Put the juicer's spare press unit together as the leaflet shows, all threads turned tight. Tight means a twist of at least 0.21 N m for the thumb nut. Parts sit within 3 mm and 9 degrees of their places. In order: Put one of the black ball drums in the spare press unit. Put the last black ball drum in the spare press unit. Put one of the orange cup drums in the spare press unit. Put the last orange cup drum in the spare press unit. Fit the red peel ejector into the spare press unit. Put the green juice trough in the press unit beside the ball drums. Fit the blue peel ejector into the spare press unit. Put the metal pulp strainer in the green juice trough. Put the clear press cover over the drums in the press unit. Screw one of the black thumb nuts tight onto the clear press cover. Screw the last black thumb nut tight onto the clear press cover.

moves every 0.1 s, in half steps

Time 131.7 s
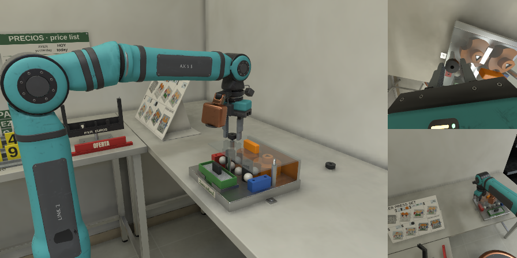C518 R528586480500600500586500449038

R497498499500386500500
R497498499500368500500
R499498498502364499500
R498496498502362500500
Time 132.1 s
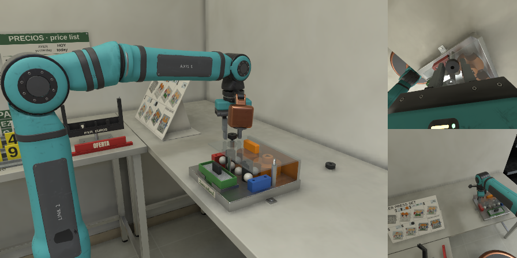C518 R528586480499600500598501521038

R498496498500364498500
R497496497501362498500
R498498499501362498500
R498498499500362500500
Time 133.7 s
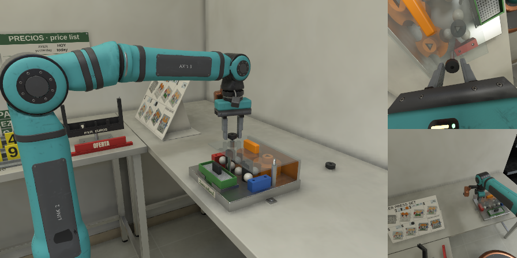C518 R528586480500600500405500470038

R498498500500364500500
R499498497500364500500
R498496499500364500500
R499496499500362500500
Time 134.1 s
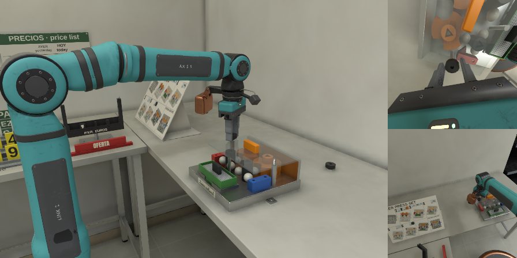C518 R528586480500600500447500415038

R499498498500362500500
R499498498498376501500
R498498498498400500488
R498498498500434500500
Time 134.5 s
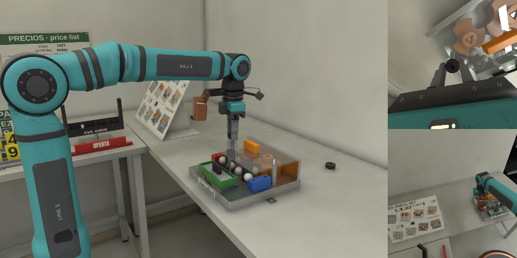C518 R528586480500600500523500403031

R498498498500464500500
hold
R496498499500498500493
R496498499500502500504
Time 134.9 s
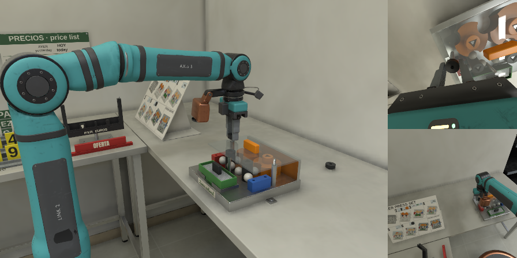C518 R528586480500600500533500406031

hold
R496498499500500500500
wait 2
R499498497500504500500
R499498497500526500500
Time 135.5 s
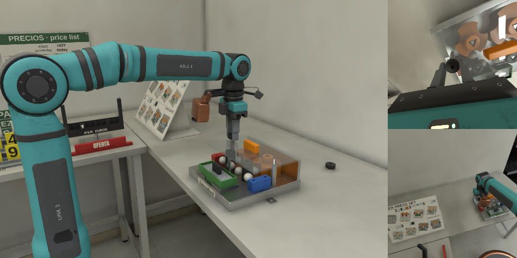C518 R528586480500600500532500405031

R498498499500552500500
R496498499500588500500
R496498499500614500500
R498498498500630500500
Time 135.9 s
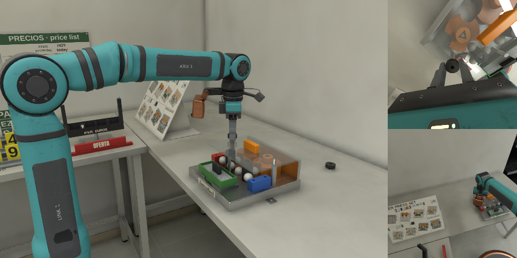C518 R528586480500600500481500402031

R498498498500636500500
R498498499500638500500
R497498499500638500500
R497498500500638500500
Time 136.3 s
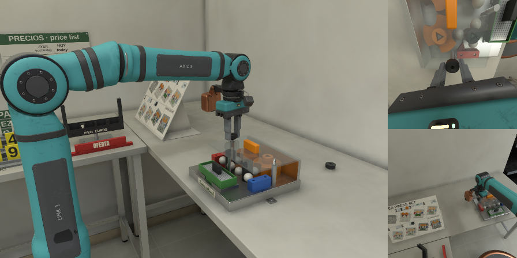C518 R528586480500600500422500437031

R498498499500638500500
R498498499500638500500
R498498499502638501500
R498498498502636500500
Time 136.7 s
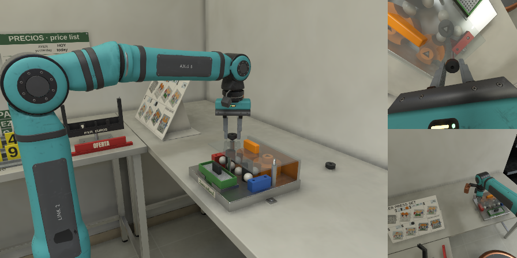C518 R528586480500600500403500523031

R498498498500636500500
R497498499500638500500
R497498499500638500500
R499498499500638500500
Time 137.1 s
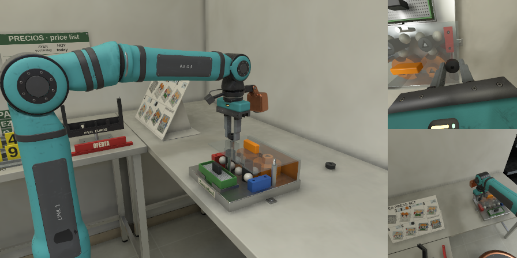C518 R528586480500600500450500586031

R498498499500638500500
R498498499500638500500
R498498500500638500500
R498498498500636500500
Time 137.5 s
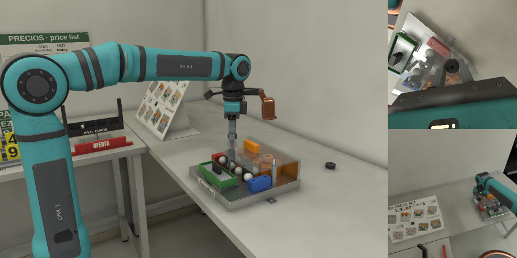C518 R528587480500600500518500598031

R498498498500636500500
R497498499500638500500
R499498498500638500500
R499498499500638500500
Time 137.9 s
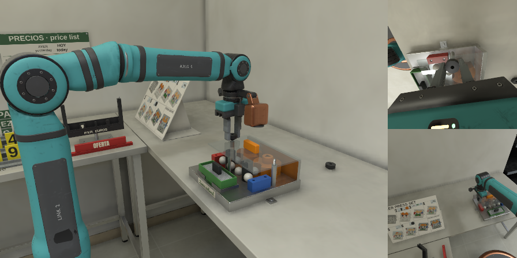C518 R528587480500600500589500546031

R498498499500638500500
R498498499500638500500
R498498498500638500500
R498498498500622500500
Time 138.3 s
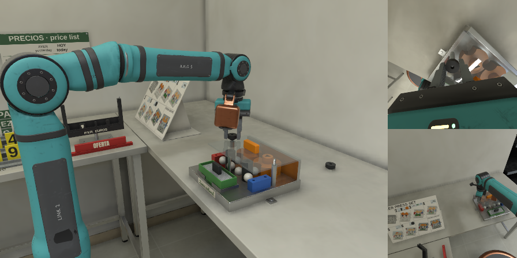C518 R528587480500600500595500467031

R498498499500600500510
R497498499500566500507
hold
R499498498500496500500
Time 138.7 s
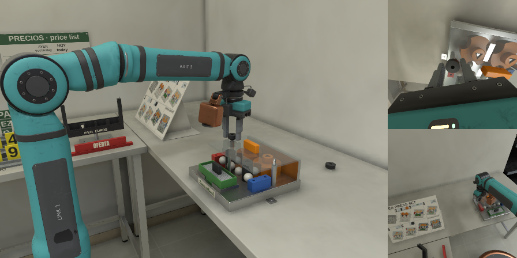C518 R528587480500600500576500435038

R499498498500462500500
R497498497500426500500
R498498497500396500500
R498496497500374500500
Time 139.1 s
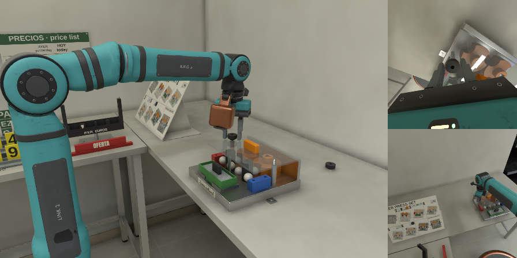C518 R528587480500600500596500473038

R499496498500366500500
R498496498500362500500
R498498500500362500500
R498498500500362500500
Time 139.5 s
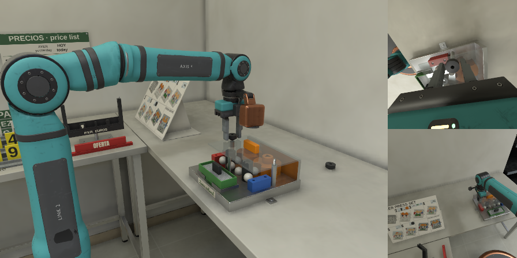C518 R528587480499600499586501551038

R498498499501364498500
R497498498501364498500
R497498497501364499500
R498498497500362500500
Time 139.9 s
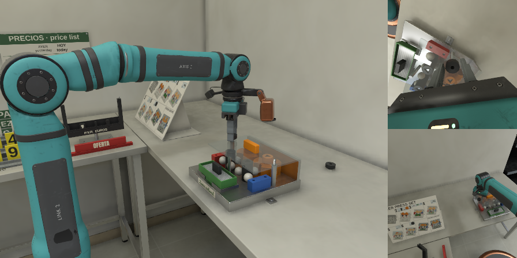C518 R528587480500600500533500594038

R499498498500362500500
R498498498500362500500
R498496498502364500500
R499496498502364501500
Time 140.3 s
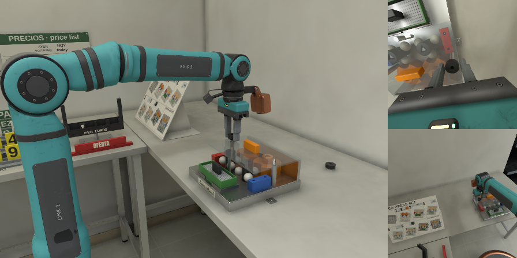C518 R528587480500600500446500584038

R499496497502364501500
R498498499500362500500
R497498500500362500500
R497498499500362500500
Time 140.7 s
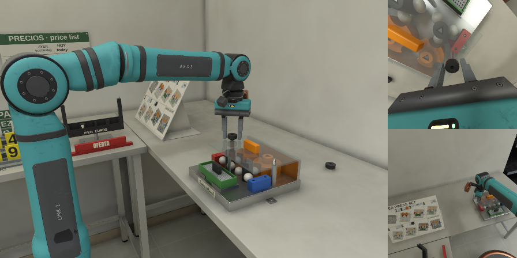C518 R528587480500600499402500518038

R498498499502364499500
R500498498502364500500
R498498498500364500500
R499496497500362500500
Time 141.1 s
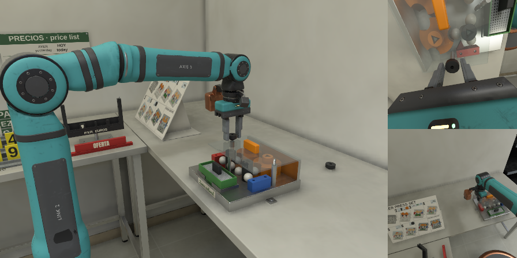C518 R528587480500600500419500442038

R498498499500362500500
R498496499500362500500
R499498498500364500500
R499498498500370500500
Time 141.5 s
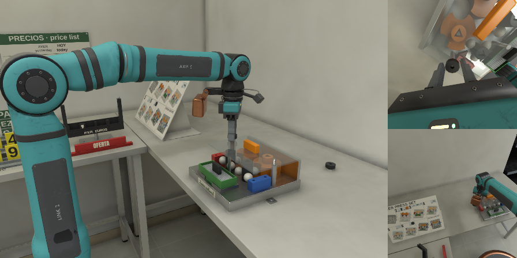C518 R528587480500600500476500403038

R498498499500390500500
R498498498500418500488
R498496498498452500500
hold
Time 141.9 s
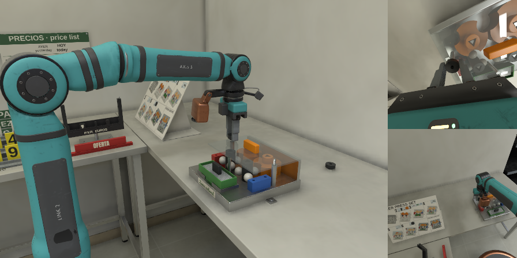C518 R528587480499600500530500405031

hold
hold
R498498499500500500493
R498498499500500500504
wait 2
R498498499500526500500
R498498499500554500500
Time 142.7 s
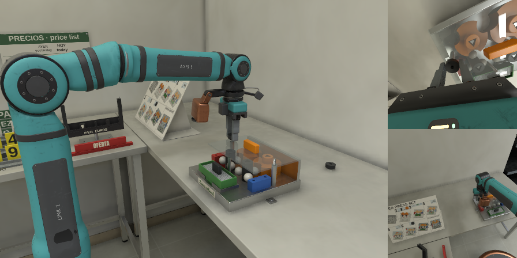C518 R528587480499600500526500404031

R499498497500590500500
R498498498500614500500
R498498498500630500500
R498498498500636500500
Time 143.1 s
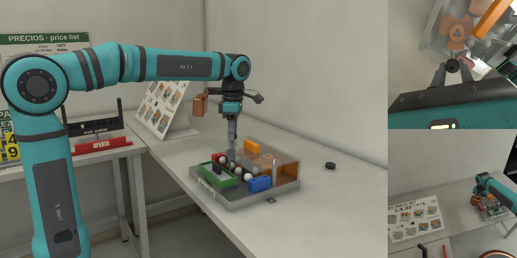C518 R528587480500600500462500408031

R498498499500638500500
R499498498500638500500
R499498498500638500500
R498498499500636500500
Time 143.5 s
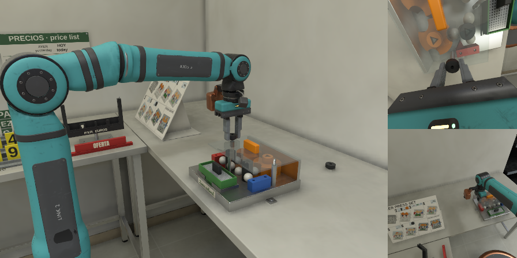C518 R528587480500600500407500464031

R498498499500636500500
R499498498500638500500
R498498498500638500500
R498498498500638500500
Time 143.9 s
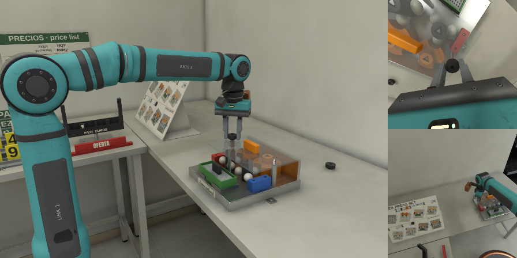C518 R528587480500600500410500543031

R497498499500638500500
R497498499500638500500
R497498497500638500500
R497498498500636500500
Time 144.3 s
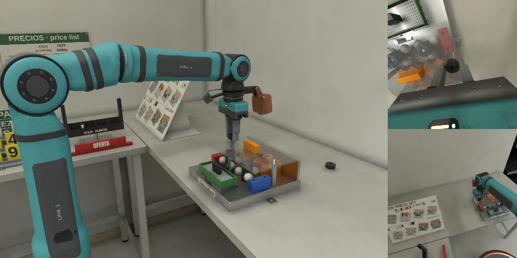C518 R528587480500600500469500595031

R496498498500636500500
R498498498500636500500
R498498498500638500500
R498498498500638500500
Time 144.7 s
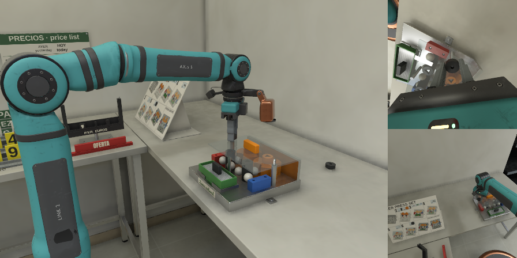C518 R528587480500600500537500593031

R497498499500638500500
R497498499500638500500
R499498499500638500500
R498498499500638500500
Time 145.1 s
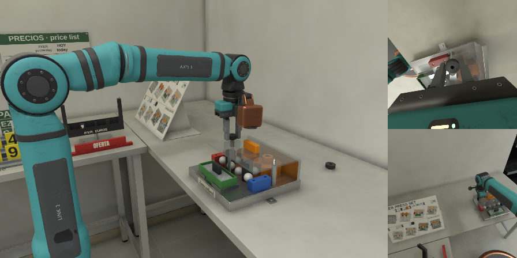C518 R528587480500600499593501537031

R498498499500638500500
R498498500500636500500
R498498498500622500500
R498498499500600500510
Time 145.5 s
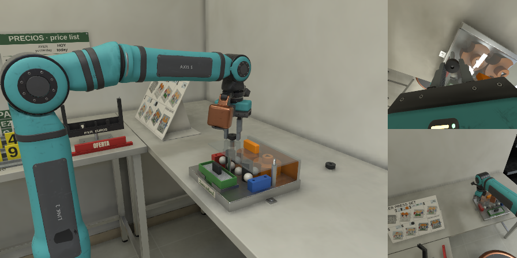C518 R528587480499600500591500459031

R497498499500568500507
hold
R499496498502496499500
R499496498502462499500
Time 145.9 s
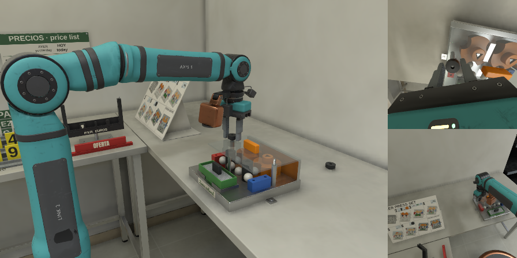C518 R528587480500600500578500437038

R499496498502426499500
R499498498500394500500
R499498498500374500500
R497498499500364500500
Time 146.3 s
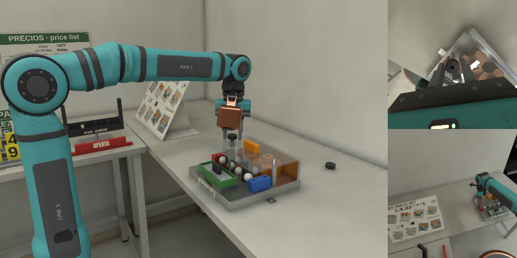C518 R528587480499600500598501483038

R498498498500364498500
R496498498500362498500
R499498498500364498500
R499498497500362500500
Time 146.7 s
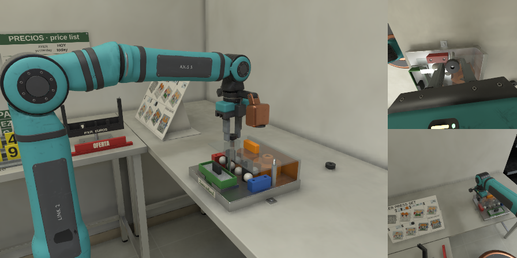C518 R528587480500600500574500567038

R498498499500364500500
R499498499500362500500
R497496499502364499500
R497496497502362499500
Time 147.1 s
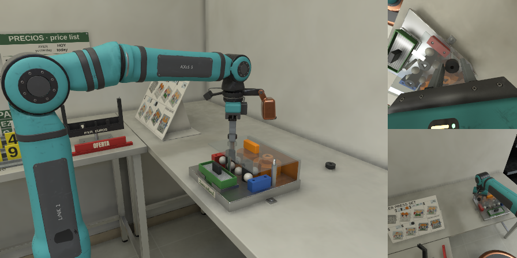C518 R528587480499600500503500600038

R498496498502364500500
R498498498500362498500
R499498498501364498500
R499498497500362500500
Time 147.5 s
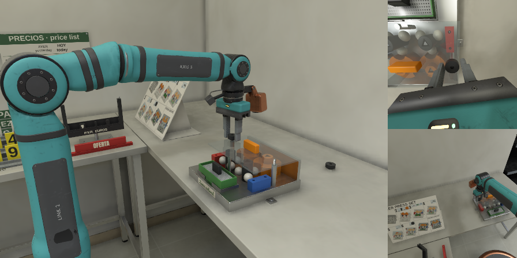C518 R528587480500600500437500578038

R497498497500364500500
R499498498500362500500
R497498499500364500500
R499496498500362500500
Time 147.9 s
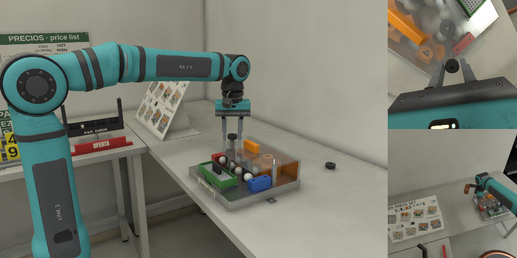C518 R528587480500600499400500499038

R500496498500364502500
R498498498500362502500
R499498497500364500500
R498498499500362500500
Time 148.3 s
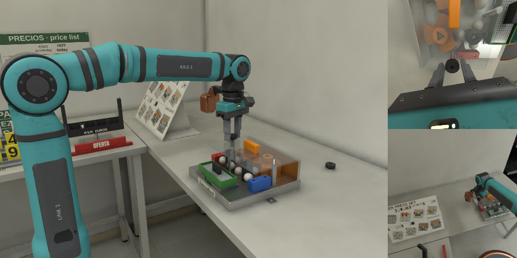C518 R528587480500600500432500427038

R498496499500364500500
R499498498500362500500
R497498499500370500500
R498498499500390500500
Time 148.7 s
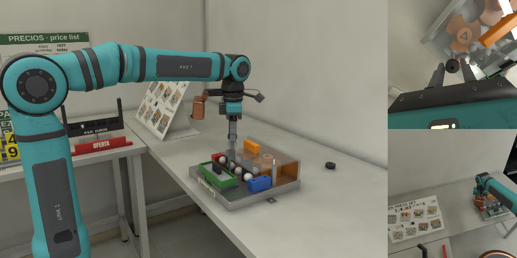C518 R528587480500600500495500400038

R498496498500418500488
R498498498500452500500
hold
hold
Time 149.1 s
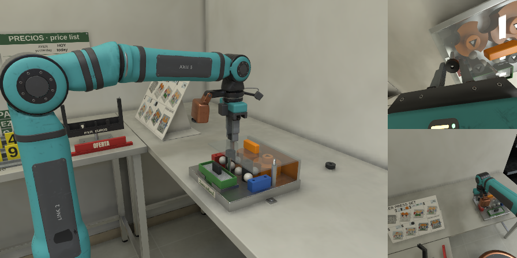C518 R528587480500600500532500405031

hold
R498498499500500500493
R498498499500500500504
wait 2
R498498499500526500500
R498498499500554500500
R499498497500590500500
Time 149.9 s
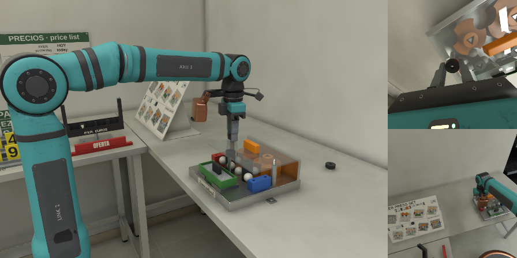C518 R528587480500600500521500402031

R498498498500614500500
R498498498500630500500
R498498498500636500500
R498498499500638500500
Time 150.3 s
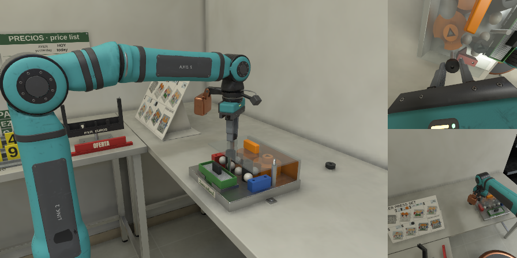C518 R528587480500600500444500417031

R497498499500638500500
R499498498500638500500
R498498499502636501500
R498498499502636501500
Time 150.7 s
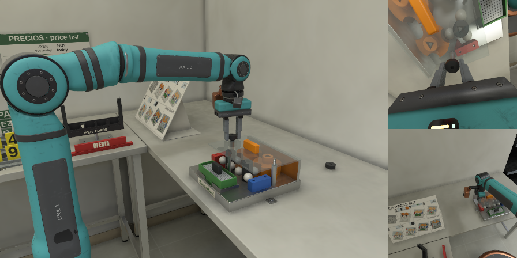C518 R528587480500600500401500483031

R499498498500636500500
R498498498500638500500
R498498498500638500500
R497498499500638500500
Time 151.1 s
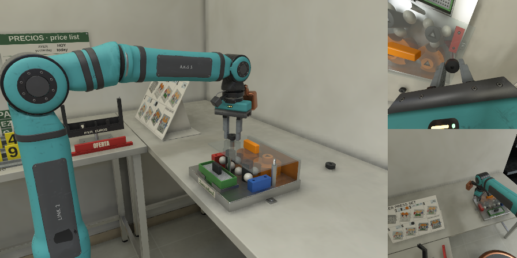C518 R528587480500600500420500560031

R497498499500638500500
R497498497500638500500
R497498498500638500500
R496498498500636500500
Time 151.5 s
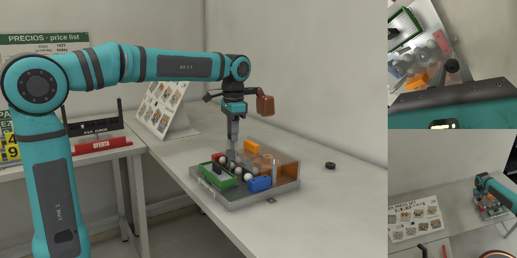C518 R528587480500600500488500599031

R497498497500636500500
R498498498500636500500
R498498498500638500500
R497498499500638500500
